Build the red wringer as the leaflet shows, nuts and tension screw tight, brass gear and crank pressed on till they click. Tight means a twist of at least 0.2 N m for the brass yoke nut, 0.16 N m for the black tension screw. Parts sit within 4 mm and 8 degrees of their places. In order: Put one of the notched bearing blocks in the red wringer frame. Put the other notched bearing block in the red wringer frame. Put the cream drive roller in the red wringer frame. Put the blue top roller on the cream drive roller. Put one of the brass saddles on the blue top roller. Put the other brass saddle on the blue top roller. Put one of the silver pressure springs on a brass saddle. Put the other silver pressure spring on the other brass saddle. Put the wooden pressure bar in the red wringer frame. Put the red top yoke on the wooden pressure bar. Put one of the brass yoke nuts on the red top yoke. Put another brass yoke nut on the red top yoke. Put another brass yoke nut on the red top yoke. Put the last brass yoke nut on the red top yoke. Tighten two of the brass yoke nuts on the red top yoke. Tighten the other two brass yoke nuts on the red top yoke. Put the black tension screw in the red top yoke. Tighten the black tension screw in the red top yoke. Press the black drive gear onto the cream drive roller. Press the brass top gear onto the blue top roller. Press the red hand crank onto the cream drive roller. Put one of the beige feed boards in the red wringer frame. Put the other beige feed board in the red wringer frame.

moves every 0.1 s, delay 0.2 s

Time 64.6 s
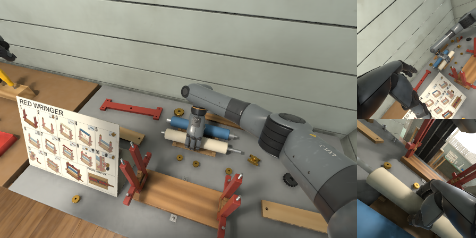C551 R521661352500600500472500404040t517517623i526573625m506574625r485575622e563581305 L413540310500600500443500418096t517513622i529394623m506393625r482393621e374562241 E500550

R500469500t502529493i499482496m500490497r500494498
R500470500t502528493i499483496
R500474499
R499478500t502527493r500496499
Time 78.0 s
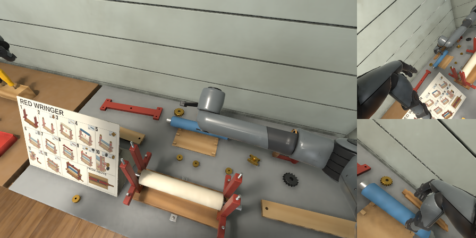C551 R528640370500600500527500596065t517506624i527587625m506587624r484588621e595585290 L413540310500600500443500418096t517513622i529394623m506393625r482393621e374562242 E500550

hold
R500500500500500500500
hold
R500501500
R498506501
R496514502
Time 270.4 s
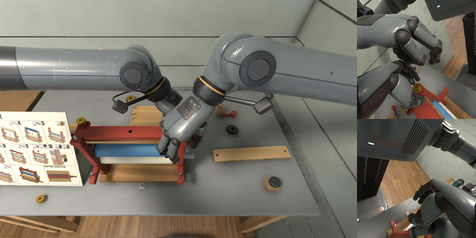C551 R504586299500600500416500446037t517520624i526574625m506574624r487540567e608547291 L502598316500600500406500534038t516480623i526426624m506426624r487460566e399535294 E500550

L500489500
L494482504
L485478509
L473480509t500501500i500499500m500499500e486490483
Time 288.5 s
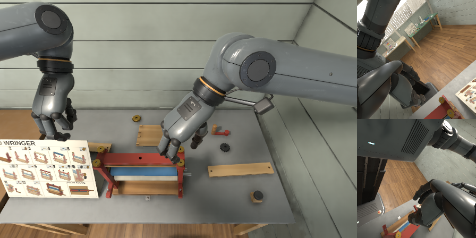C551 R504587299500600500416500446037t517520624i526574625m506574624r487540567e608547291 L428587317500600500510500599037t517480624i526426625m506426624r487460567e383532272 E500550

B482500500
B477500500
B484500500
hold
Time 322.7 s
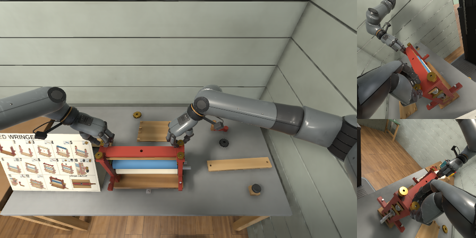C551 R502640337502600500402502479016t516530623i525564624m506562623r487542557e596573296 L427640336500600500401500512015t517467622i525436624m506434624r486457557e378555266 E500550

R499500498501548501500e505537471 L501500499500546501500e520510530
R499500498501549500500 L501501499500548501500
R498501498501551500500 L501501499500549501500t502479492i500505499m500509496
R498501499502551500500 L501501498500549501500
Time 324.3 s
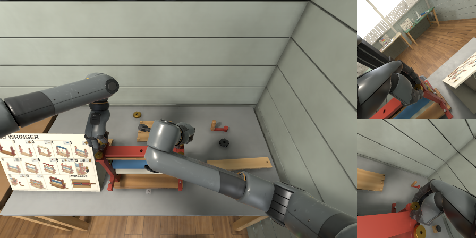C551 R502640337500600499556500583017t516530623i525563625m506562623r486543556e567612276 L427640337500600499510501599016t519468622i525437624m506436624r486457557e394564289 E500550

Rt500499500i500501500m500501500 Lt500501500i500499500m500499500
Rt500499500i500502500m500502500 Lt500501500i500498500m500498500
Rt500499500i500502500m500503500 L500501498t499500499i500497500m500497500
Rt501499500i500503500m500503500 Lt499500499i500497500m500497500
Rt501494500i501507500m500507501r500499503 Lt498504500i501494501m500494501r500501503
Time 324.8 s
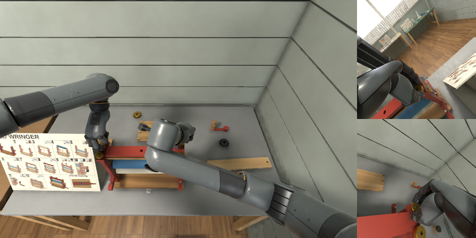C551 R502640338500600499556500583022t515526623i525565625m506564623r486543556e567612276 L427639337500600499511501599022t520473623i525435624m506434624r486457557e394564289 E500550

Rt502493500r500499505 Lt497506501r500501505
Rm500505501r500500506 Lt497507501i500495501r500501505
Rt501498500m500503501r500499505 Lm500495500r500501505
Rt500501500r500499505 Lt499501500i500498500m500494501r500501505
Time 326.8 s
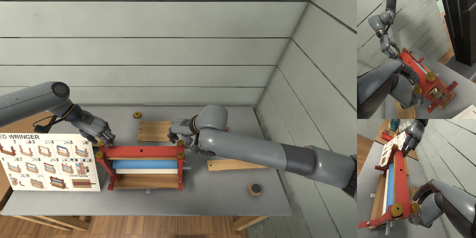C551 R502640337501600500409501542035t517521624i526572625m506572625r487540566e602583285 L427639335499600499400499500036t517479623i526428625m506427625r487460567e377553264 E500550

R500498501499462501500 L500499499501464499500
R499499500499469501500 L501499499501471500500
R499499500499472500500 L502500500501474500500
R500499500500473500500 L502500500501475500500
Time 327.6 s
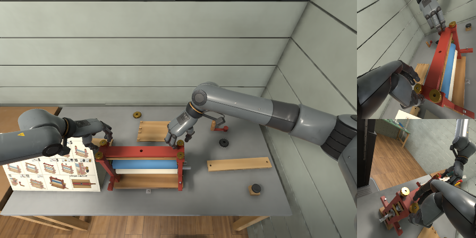C551 R502639337500600500413500451035t517521624i526572625m506572625r487540566e592575298 L428639335500600499438499421036t517479623i526428625m506427625r487460567e374544252 E500550

R500500501500461499500 L501501500500463500500
R500500501500455499500 L502500502501460500500
R499500501500452500500 L502500502501466500500
R500499500500454500500e462491512 L501501500501477500500
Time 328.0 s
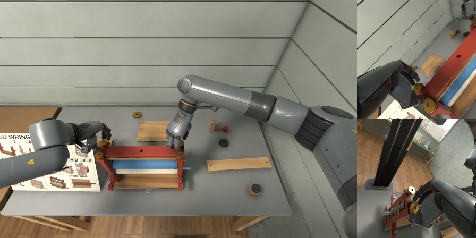C551 R502639337500600500449500414035t517521624i526572625m506572625r487540566e580574304 L428639335500600499483499401035t515478623i526428625m506427625r487460567e373554246 E500550

R500499500500464499500 L501503499500489500500
R500501500501476499500 L501504499t500496500i500505500m500505500
R500504500501488499500 L501503500t500490500i499510500m500511500
R501505500 Lt500496499i500502499m500503499
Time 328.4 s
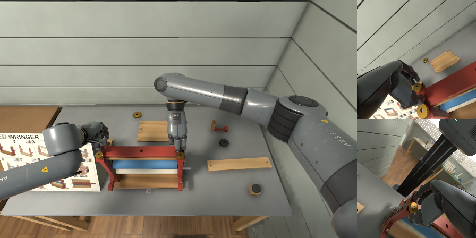C551 R502639338499600499510499401035t517521624i526572625m506572625r487540566e563571310 L429640336500600500512500401034t517478623i526428625m506428625r487460567e375565245 E500550

Rm500501500 Lt501490498i500503499m500505498r500500498
Lt502484494i500506497m500508495r500500497
Rm500503500 Lt502480493i499509497m500510495
Rt500505500i500496500m500497500 Lt502485495m500510496r500500497
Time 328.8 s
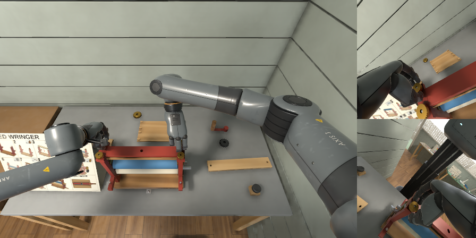C551 R502640338500600499513499401034t517521624i526572625m506571624r487540566e561571309 L429640336500600500512500401019t517467622i525434624m506431624r487460565e375566245 E500550

Ri500495500m500496500 Lt502484495i499510498m500513496r500500497
Rt500505500
Rt500504500i500495500m500496501 Li499511498m500514496r500500497
Rt500504500i500495500m500496501 Lt502484494
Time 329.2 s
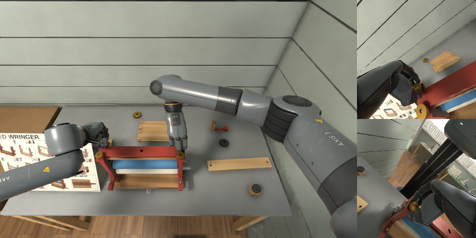C551 R502640337500600499513499401026t517525624i525568625m506567624r487540566e561572309 L429640336500600500512500401016t518465621i525435624m506432624r487460562e375566245 E500550

Rt500504500i500495500m500496500
Rt500499500i500499500m500494500 Lt502483494r500499498
Rt500503499i500498499m500498499
Rt501513497i499493498m500494498r500500499
R500500500t502523493i499489497m500491496r500500497 Lr500499498
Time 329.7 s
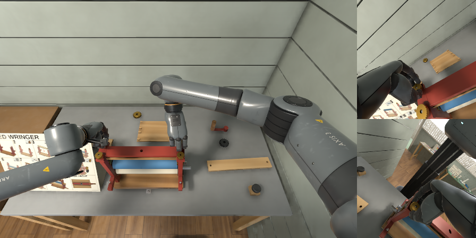C551 R502640337500600500513500401020t517527624i525564625m506563625r487540566e562572309 L429640336500600500511500401016t517466622i525435624m506432625r487459558e375566245 E500550

Rt503523493i499489497m500490496 L501500498500504500500
Rt503523492i499488496m500489495r500500497 L500500498500513500500
R500500499500504500500t503522493r500500497 L500500497500524500500
R500500499500513500500t503518495i499490497m500491496 L500501497500535500500
R500500499500520500500r500500497 L500501497499541500500
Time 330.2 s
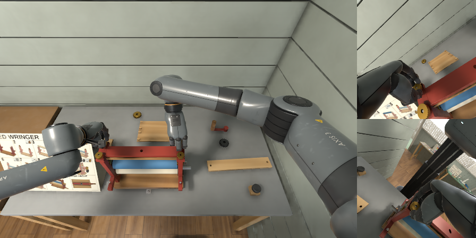C551 R502641338500600500512500401017t516530623i525564625m506562625r487540563e562572309 L429640336500600500498500400015t518466622i525435624m506433624r487458556e374560245 E500550

R501500499500524501500m500492497r500500497 L500500498500536500500
R501500499500526501500e523502495 L500500498500529499500
R501500499500527500500t502520494i499489497r500501498 L499500498500525500500
R500500499500527500500t502521493m500491496r500501498 L499500499500525500500
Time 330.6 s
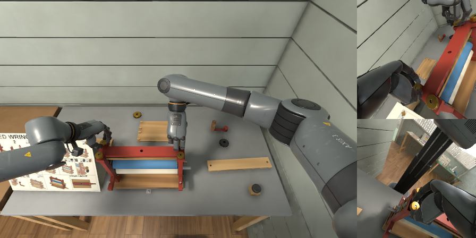C551 R502641337500600500486500401017t517529624i525564625m506561624r487540560e567573308 L429640335499600500451499413015t517466622i525436624m506433624r487458556e374550248 E500550

R500500499500527500500t502520494 L499500499500526500500
R500500498500527500500t503522492i499488496m500490496r500501499 L499500499500527501500
R500500498500528501500t504525491i499487496m500489495e527501489 L499500499499528501500t500488496i500507498m500510496r500499500e503507515
R500500498500535501500t505526491r500502499 L499500499499534500500
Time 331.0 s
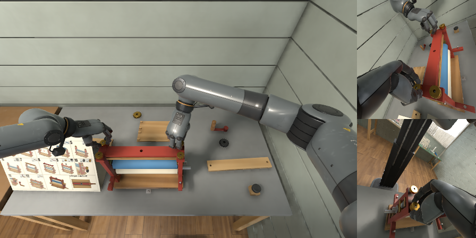C551 R502641337501600500447500415017t516529624i525563625m506562624r487541557e577575305 L428640335500600500421500439015t518466622i525436624m506433624r487458556e374546253 E500550

R500500498501544500500t505527490 L500500499500542500500t500486495i499508497m500511496
R500500498501548500500 L500500499500547500500t501482493i499509497m500512495
R501501499501548500500 L500500499499548500500e514521532
R501501499500547500500 L500500499499546500500t502479492i499509497m500513495
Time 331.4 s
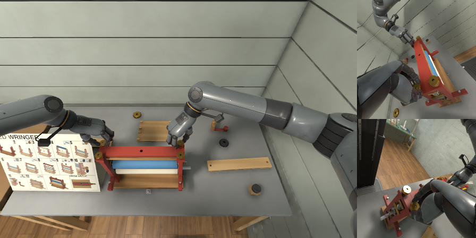C551 R502641337501600500407501463016t516529623i525563625m506561624r486543556e595575296 L427640335500600500400500496016t517467622i525437624m506433624r486457556e378555264 E500550

R500501498501546501500 L501500500500545501500
R500501498501547500500 L501501500500546501500
R499501498501548500500 L501501499500547501500
R498500498501550500500 L502500499500548501500e520506526
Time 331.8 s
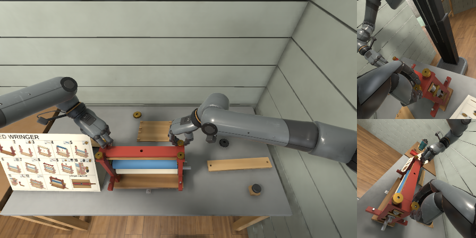C551 R503641337501600499403501525016t516529623i525563625m506561624r486543556e602577289 L427640336501600500416500554015t516468622i525438623m506434624r486457556e383561274 E500550

R498500498501551500500 L502501499500549501500
R498500499502551499500 L502501499500545501500
R500500501501551498500 L502500499500535501500
R501500501501547499500t506526491m500486494 L502500498500523501500i500507498m500510496
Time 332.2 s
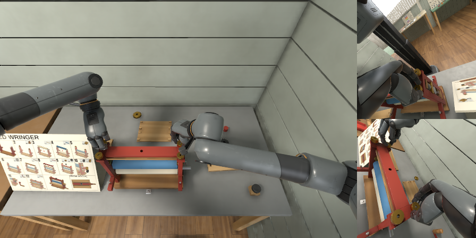C551 R502641337499600498455501589017t514530623i525563625m506563625r486543556e595598278 L427640337501600500482500598015t517469623i525439623m506436624r486457556e393565287 E500550

R501500501501537499500 L502501498500510501500
R502500500500529498500e471512503
R503500500500526498500
R503500500500526499500t509526490i499493497m500483493 L502500497500500501500
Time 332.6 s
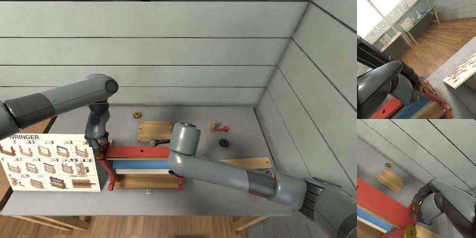C551 R502641337499600499511501599016t514529623i525559624m506564625r486543556e583607276 L427640337501600500510500600015t518469623i525438623m506436624r486457556e395565288 E500550

R504501499500526499500
R504501498499521499500
R503500498499511499500
R503501498500504499500
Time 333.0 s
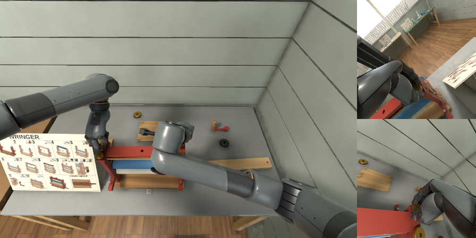C551 R502641338499600500547500588015t516529623i525558623m506564625r486543556e571610277 L427640337500600499510501599015t518468623i525438623m506436624r486457556e395565288 E500550

hold
hold
Lt500487496i500504499m500506498
Lt500499500i500501500m500501500
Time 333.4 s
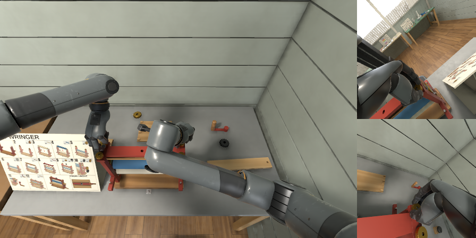C551 R502641338500600500556500583015t517530623i525559623m506564625r486543556e568611277 L427640337500600499510501599015t518469623i525438624m506436624r486457556e395565288 E500550

Lt500501500i500499500m500499500
Lt500501500i500498500m500498500
Lt500501500i500497500m500497500
L501500499t499501500i500497500m500497500
Lt499506500i501493501m500494500r500501503
Lt498507500i501493501r500502506
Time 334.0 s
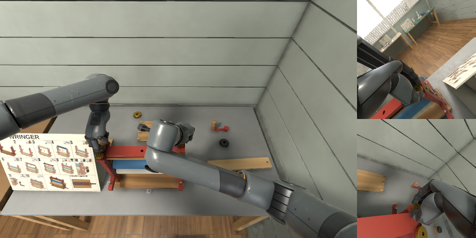C551 R502641338500600500556500583015t517530623i525559624m506564625r486543556e568611277 L428640337500600499510501599022t518473623i525436624m506433624r486457556e395565288 E500550

Lt498507500m500495501r500503507
Lt499503500i500497500m500494501r500502506
Lm500494501r500500505
Li500499500m500493501r500500503
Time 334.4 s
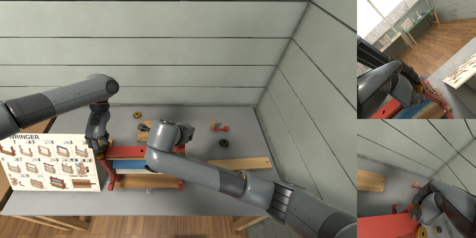C551 R502641338500600500556500583015t517530623i525559624m506564625r486543556e568611277 L427640337500600499510501599033t517479623i526429625m506431624r487460563e395565288 E500550

L501499498t500499500m500493501
L501497498m500493501
L500496499501496500500m500493501
L500497499501486500500
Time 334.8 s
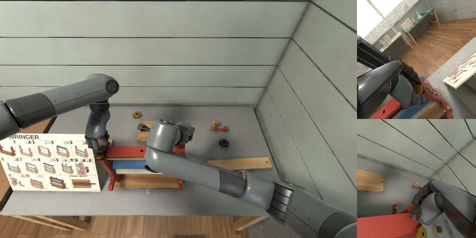C551 R502641338500600500555500583015t517530623i525559624m506564625r486543556e568611277 L428640337500600499510501599035t516479623i526428625m506429624r487460566e395565288 E500550

L500499499500473500500m500501500e493496493
L500500498500461500500m500504500
L500499498500454500500
L500499498500451500500
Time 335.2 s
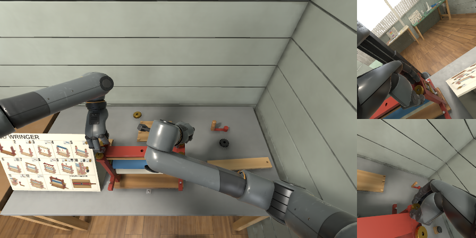C551 R502641338500600500556500583015t517530623i525559624m506564625r486543556e568611277 L427639336500600500488500599037t516479623i526428625m506423625r487460566e393564287 E500550

L501499498501451500500e479490472
L501498498501451499500
Rt505525491i500494498m500483492 L502498499501451499500
L502499498500451499500e482478467
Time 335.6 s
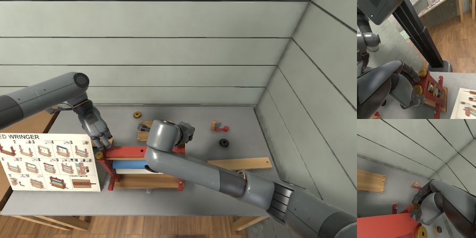C551 R502640338500600500556500583015t517530623i525559624m506564625r486543556e568611277 L427639336499600500420499560035t516479623i526428625m506427625r487460566e383560274 E500550

L502499498500451499500
L502499499501451499500
L502499499501455500500
L502499498501464500500
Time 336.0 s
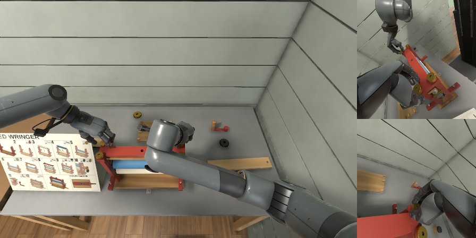C551 R502640338500600500556500583015t517530623i525560624m506564625r486543556e568611277 L428639335499600499401499489035t516479623i526428625m506427625r487460566e377551260 E500550

L503499499501471499500
L503499499501473499500
L503499499501474500500
L505499499501475500500e497506487
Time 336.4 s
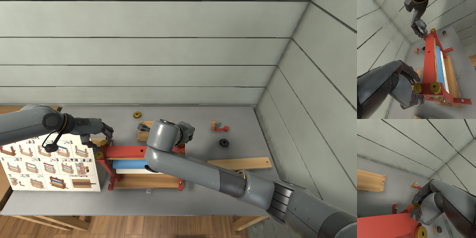C551 R502640338500600500556500583015t517530623i525560624m506564625r486543556e568611277 L428639335500600499417499444035t516479623i526428625m506427625r487460566e375545255 E500550

L505499498501475500500e496517483
L504500498501474500500e497525483
Re499501500 L503500499501467500500e498531485
L502499501501460500500
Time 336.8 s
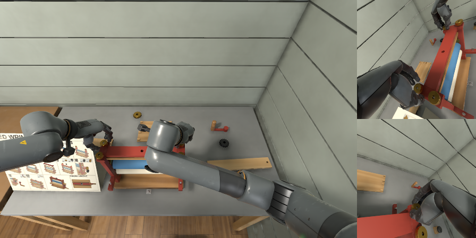C551 R502641338500600500556500583015t517530623i525560624m506564625r486543556e568611277 L429639335499600499446499416035t516479623i526428625m506427625r487460566e374548249 E500550

L502499502501463500500
L503500501501471500500
L502502500500483500500
L502504499500494500500
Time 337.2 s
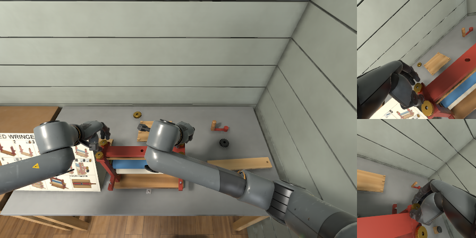C551 R502640338500600500556500583015t517530623i525560624m506564625r486543556e568611277 L429639336500600500496500400035t516479623i526428625m506427625r487460566e374561244 E500550

L502503499
hold
L501500499
Lt500497500i500504500m500505500
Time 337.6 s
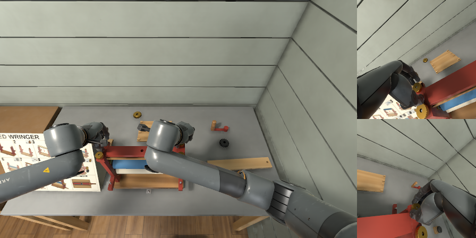C551 R502641338500600500556500583015t517530623i525560624m506564625r486543556e568611277 L429640336500600500511500401035t516479623i526428625m506427625r487460566e375567244 E500550

Lt500496500i500505500
Lm500506500
Lt500497500i500505500m500500499
Lt500497500i500501500
Rt504525491i500495499m500482491 Lt500497500i500499500m500499499
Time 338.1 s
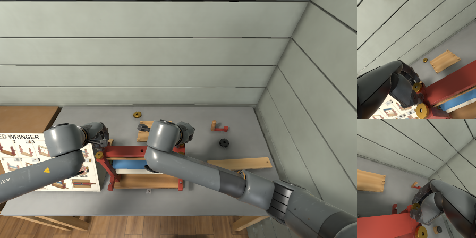C551 R502641338500600500556500583015t517530623i525560624m506564625r486543556e568611277 L429640336500600500511500401028t516475623i525432625m506430625r487460566e375567244 E500550

Lt500497500i500499500
Lt500497500
Lt500497500
R502500499 Lt500497500
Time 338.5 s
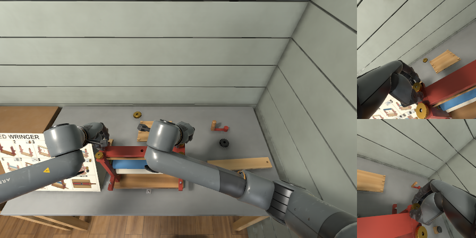C551 R502641338500600500556500583015t518530623i525560624m506563625r486543556e568611277 L429640336500600500511500401026t516472623i526431625m506428625r487460566e375567244 E500550

Lt500497500
Lt500497500
Lt500497500
Lt500497500
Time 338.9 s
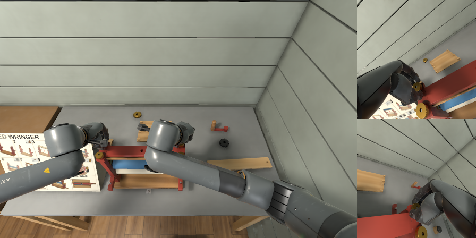C551 R502640338500600500556500583015t518530623i525560624m506563625r486543556e568611277 L429640336500600500511500401022t517468623i526431625m506428625r487460566e375567244 E500550

Rt502525491i500493498 Lt500497500
Lt500497500
Lt501495498i500505499m500503499
Lt502486495i499510498m500508498r500500498
L501500500t503478491i499514496m500513496r500500497
Lt503478491
Lt503477491i499513496m500512496r500500497
Lr500500497
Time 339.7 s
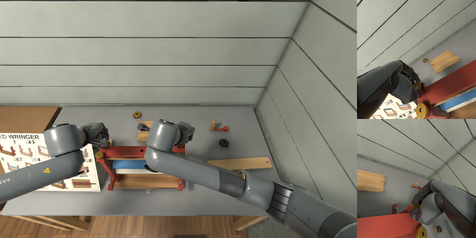C551 R502640338500600500556500583015t518530623i525560624m506563625r486543556e567611277 L429640336500600500511500401016t517464623i525434624m506430624r487460564e375568244 E500550

L501499499500503500500
Rt501525491i500494498 L501499499500513500500r500500497
L500499499500525501500
L500500498500536501500
L500499498500541500500r500499498
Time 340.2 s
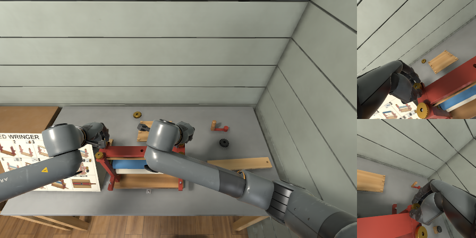C551 R502640338500600500556500583015t517530623i525560624m506563625r486543556e568611277 L429640335500600500497500400016t517464623i525434624m506430624r487460560e374562244 E500550

L500499499500536499500
L500499499500529500500
L500499500500526501500i499511497r500499499
L500499500500526501500
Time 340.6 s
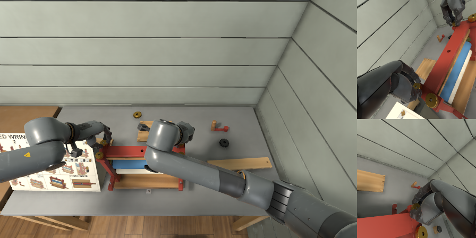C551 R502641338500600500556500583015t517530623i525560624m506563625r486543556e568611277 L429641335500600500449500414015t516464623i525434624m506430624r487459558e374551247 E500550

L500499500500527500500
Re499500500 L500499499499528500500r500499499e503504515
L501499499499530501500
L501499499499537501500
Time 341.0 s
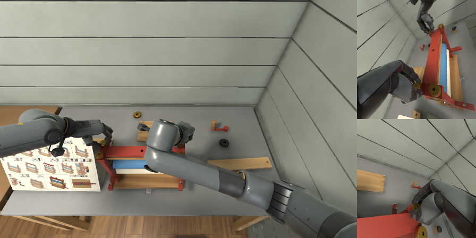C551 R502640338500600500556500583015t517530623i525560624m506563625r486543556e567611277 L428641335500600500417500445016t517464623i525434625m506430624r487458557e375547255 E500550

L501499499499545500500e508523525
L502499499499548500500
L502499499500549500500
L502499499500549501500e518519533
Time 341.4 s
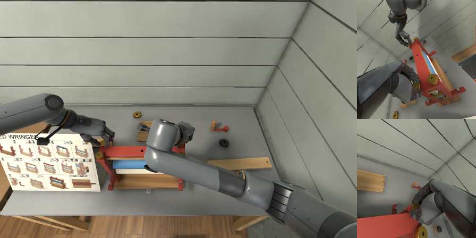C551 R502641338500600500556500583015t517530623i525560624m506563625r486543556e568611277 L427641335500600500400500502015t517464623i525435624m506431624r486457556e379556265 E500550

L503500499499549501500
L503500499499550501500
L503499498499548501500e521507529
L503500497500539502500
